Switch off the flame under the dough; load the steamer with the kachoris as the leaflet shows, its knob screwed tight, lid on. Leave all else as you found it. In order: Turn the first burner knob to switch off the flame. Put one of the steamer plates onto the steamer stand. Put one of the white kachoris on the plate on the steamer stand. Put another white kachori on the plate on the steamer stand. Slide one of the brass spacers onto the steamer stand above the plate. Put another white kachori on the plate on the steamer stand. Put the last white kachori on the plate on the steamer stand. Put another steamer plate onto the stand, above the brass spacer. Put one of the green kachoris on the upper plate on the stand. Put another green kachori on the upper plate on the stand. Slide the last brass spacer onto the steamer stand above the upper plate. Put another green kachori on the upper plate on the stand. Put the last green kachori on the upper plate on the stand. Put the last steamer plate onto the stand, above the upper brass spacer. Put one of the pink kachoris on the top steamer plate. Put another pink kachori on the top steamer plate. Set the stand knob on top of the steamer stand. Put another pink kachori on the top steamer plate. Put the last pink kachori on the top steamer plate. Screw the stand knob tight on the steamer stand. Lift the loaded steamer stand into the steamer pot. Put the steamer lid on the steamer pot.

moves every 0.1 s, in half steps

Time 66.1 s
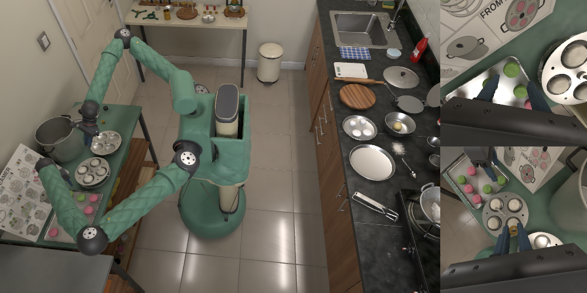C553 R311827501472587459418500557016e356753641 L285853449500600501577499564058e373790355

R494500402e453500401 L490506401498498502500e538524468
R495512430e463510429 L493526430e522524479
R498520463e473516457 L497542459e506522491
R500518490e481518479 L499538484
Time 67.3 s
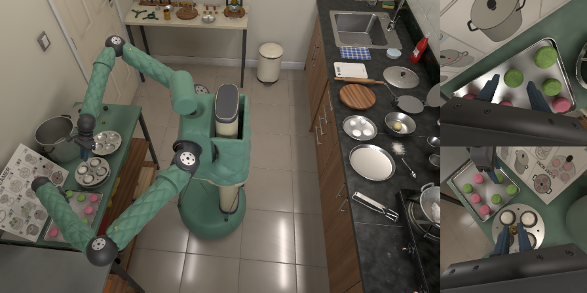C553 R309832482472587459418500557016e349753625 L283863429500600500576500565058e381796349

L501496504
hold
R502496502 L501496504
hold
hold
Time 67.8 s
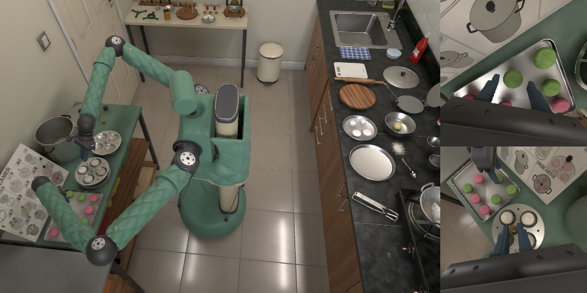C553 R309832482472587459418500557016e349753625 L283863429500600500576500565058e380796349

hold
R504498501
R504500499
R504502499
R502506500
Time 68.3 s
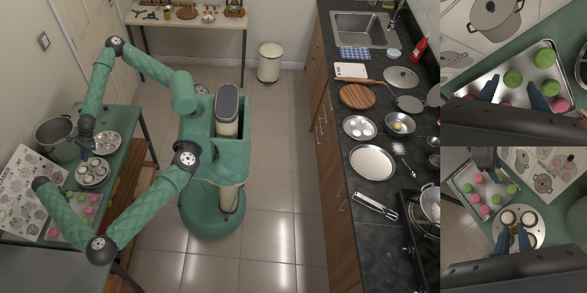C553 R309832481472587459418500557016e349753624 L283863429500600500576500565058e380796349

R502506502
hold
R504498503
hold
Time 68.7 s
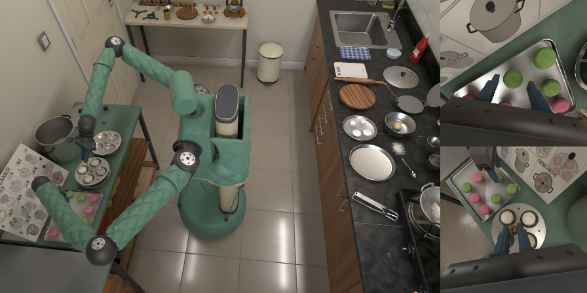C553 R309834482472587459418500557016e348753624 L283863429500600500576500565058e380796349

hold
hold
R502526502
R502552502
R502566502
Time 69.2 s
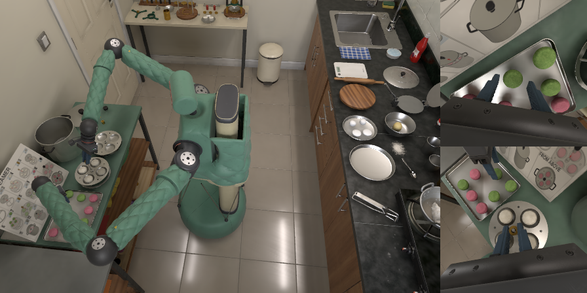C553 R309841482472587459418500557016e347756624 L283863429500600500576500565058e380796349

R502564500e476536484
R502554500e480530485
R504544503e482528487
R504526503e485524492
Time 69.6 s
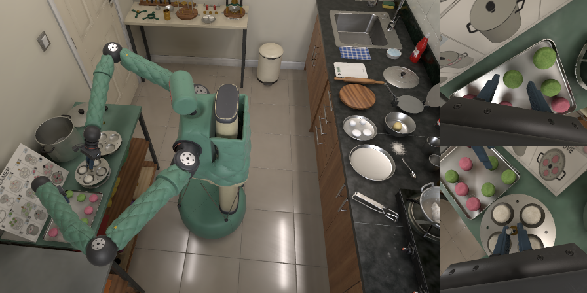C553 R309852481472587459418500557016e343761622 L283863429500600500576500565058e380796349

R502512502500500502518e489518492
Re491514492
hold
hold
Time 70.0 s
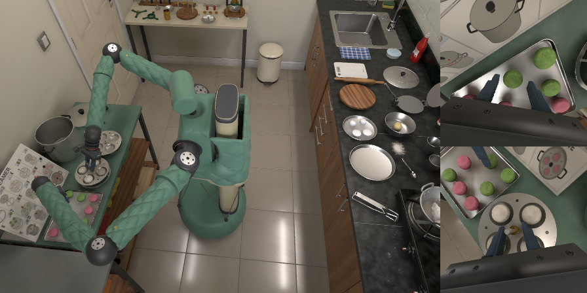C553 R309854482471586459418500557034e343762622 L283863429500600500576500565058e380796349

hold
hold
R515462521
R525430543500498500500e529476545
R527436569e537482569
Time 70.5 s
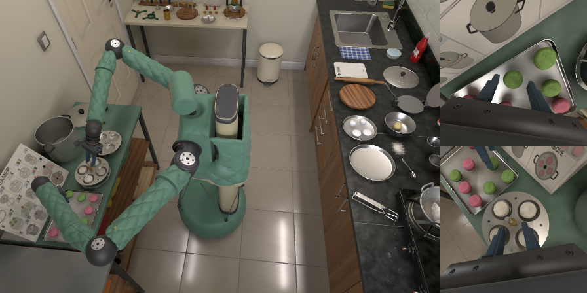C553 R312845488471586459418500557034e347758627 L283863429500600500576500565058e380796349

R520466586500496500500e535504583
R509494595500494500500e530524590
R504510598500492498500e530534590
R506516602500492498500e536538591 L500498500
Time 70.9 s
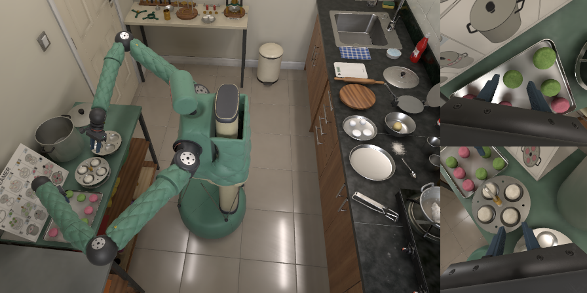C553 R314844505473587458415500553034e355760647 L283863429500600500576500565058e380796349

R506516600500494500500e540538588
R506516598500494500500e541540584
R505518596500494500500e544542580
R505528582500494500500
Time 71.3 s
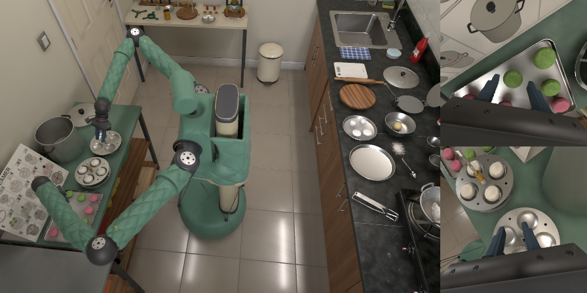C553 R315849529475586456413500549034e366767667 L283863429500600500576500565058e380796349

R504538563
R502538535
R502534514
R503522505
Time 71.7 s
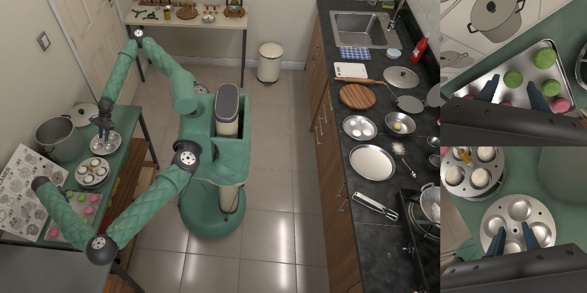C553 R315858536476586456412500548034e370774674 L283863429500600500576500565058e380796349

R504512503
R502502502
hold
R502498500
R502498500
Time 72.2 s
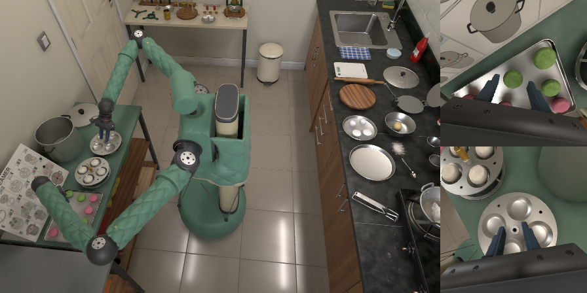C553 R315859536476586456412500548034e370775674 L283863429500600500576500565058e380796349

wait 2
R502496500
hold
R502498500
Re493500493
hold
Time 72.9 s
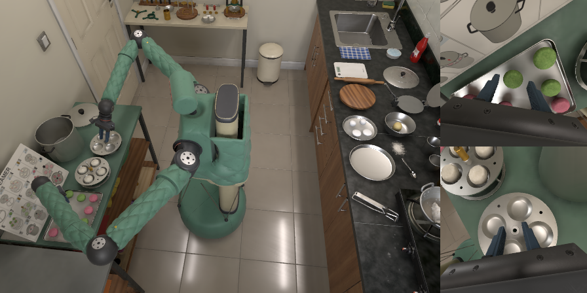C553 R315859536476587456412500548034e369775674 L283863429500600500576500565058e380796349

hold
R502508502500498500500
R504518503
R502520502
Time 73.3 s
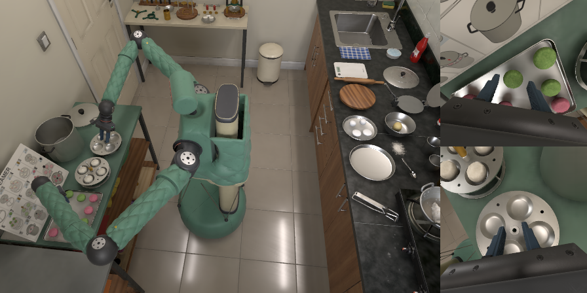C553 R315861536477587456412500547034e369776674 L283863429500600500576500565058e380796349

R502514502
R502508500
R504504501
hold
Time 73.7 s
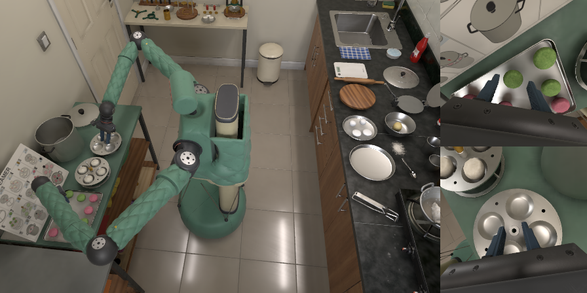C553 R315863536477587456412500547034e368777674 L283863429500600500576500565058e380796349

hold
R502498502500500500466
hold
hold
hold
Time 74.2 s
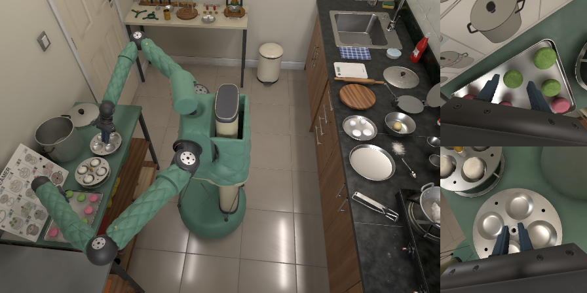C553 R315864536477587456412500547019e368777674 L283863429500600500576500565058e380796349

hold
hold
R502450502e506480499
R502402502e520460503
R504382501e522456500
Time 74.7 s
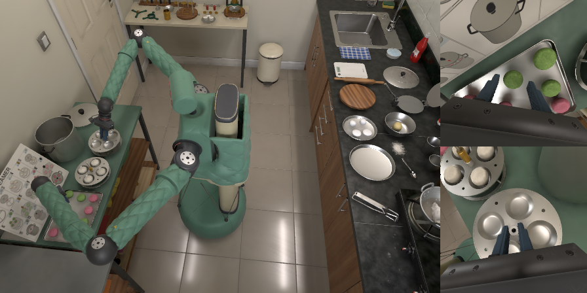C553 R315857536477587456412500547019e371772675 L282863429500600500576500565058e380796349

R503384496e518462499
R499392480e503462482
R497404459e486460463
R493436428e460462435
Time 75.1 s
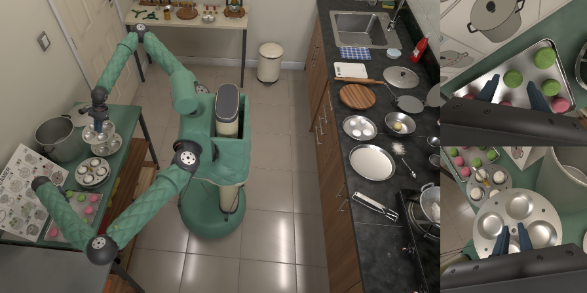C553 R315831531477587456412500547019e373762671 L283863429500600500576500565058e380796349

R491468403e441470415
R489486391e433474400
R490494389e434480396
R493496393e440486397
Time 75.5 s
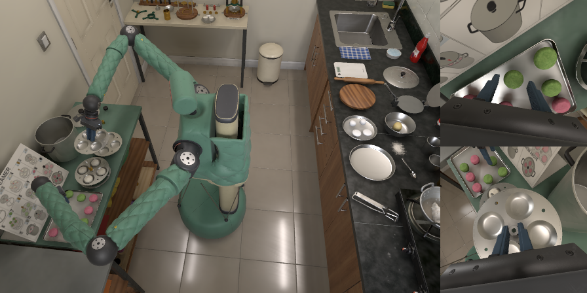C553 R312827509477587456412500547019e362755651 L283863429500600500576500565058e380796349

R493496395e442490395
R491498395e446494394
R491504403
R497518433
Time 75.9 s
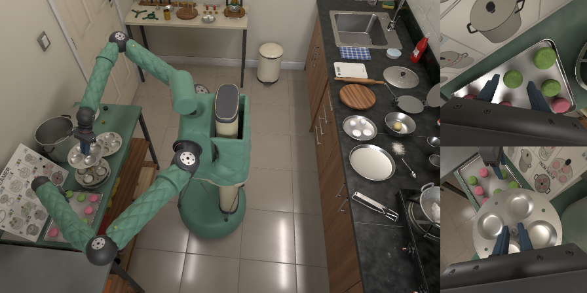C553 R310828486477587456412500547019e352751630 L283863429500600500576500565058e380796349

R499526467
R499520492
R502512500
hold
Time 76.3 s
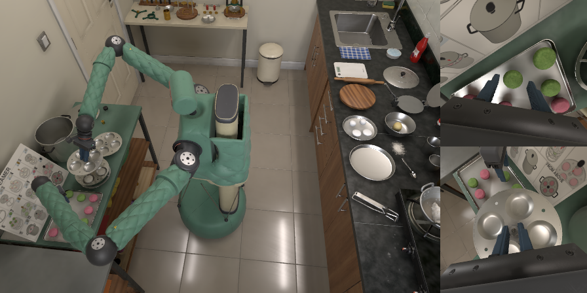C553 R309833481477587456412500547019e349753625 L283863429500600500576500565058e380796349

hold
hold
hold
hold
hold
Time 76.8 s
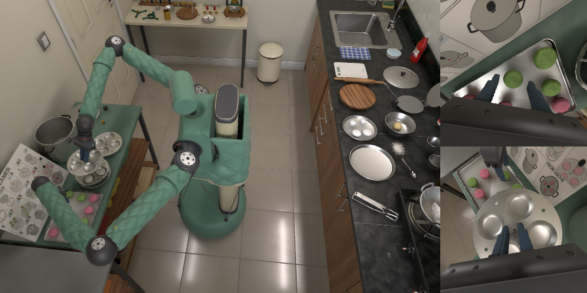C553 R309833481477587456412500547019e349753625 L283863429500600500576500565058e380796349

hold
R504498503
R501500504
R501502504
R502506502
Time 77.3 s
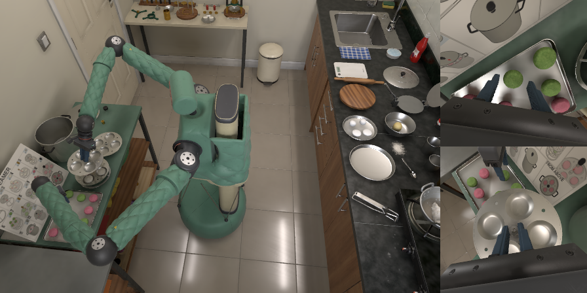C553 R309834481477587456412500547019e349753625 L283863429500600500576500565058e380796349

hold
R504502501
hold
hold
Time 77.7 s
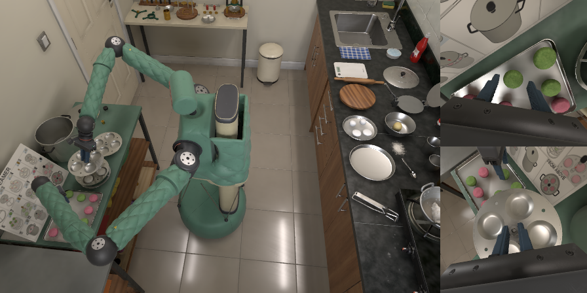C553 R309835481477587456412500547019e348754625 L283863429500600500576500565058e380796349

R502496502
hold
R502500502 L502498502
R502518502 L506512499
R504538503e484520485 L509524497500500500497
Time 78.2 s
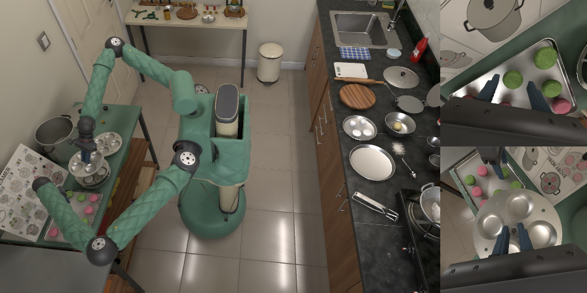C553 R309839482477587456412500547019e348755625 L283865429500600500576500565058e380796349

R502550500 L507526497
R502548500 L502518498
R504536503 L502510500500500500497
R504524503 L502504502
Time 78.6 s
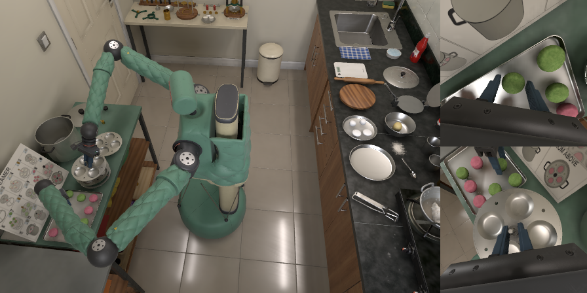C553 R309848481477587456412500547019e345758623 L283870429500600500576500565052e380798348

R504512503 L504498503500500502497
R504506503500502500515
L502496500500500500497
hold
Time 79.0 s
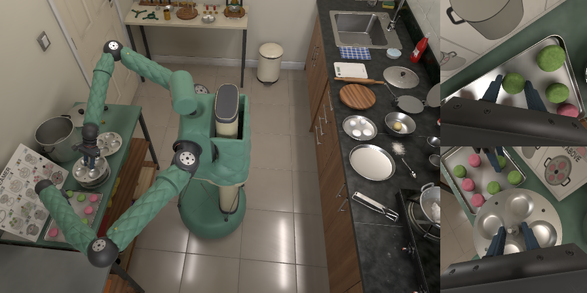C553 R310850481476587456412500548034e345759623 L284870429500600500576500565047e381798348

L502496502498500500497
hold
L502496502500500500500
hold
